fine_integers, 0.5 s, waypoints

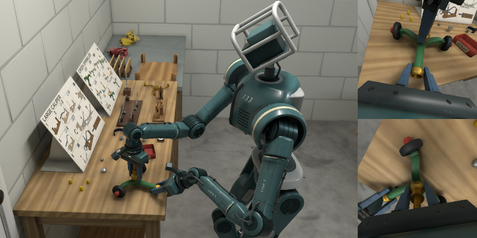R 540 -4 58, -1 0 -100, 71 -71 -1, 34. L 457 47 24, 70 -43 -57, -52 -85 0, 31. Base. Camera 540 1347 1111, -11 -86 -51, -99 12 1
54005,-450,5813,-28993,-11980,121,3377,45667,4747,2447,24805,-6973,12999,3086,0,0,0

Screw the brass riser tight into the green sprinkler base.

54098,-423,6214,-29027,-11926,-26,4576,45540,4784,2454,24807,-6995,12977,2034,2,-4,2
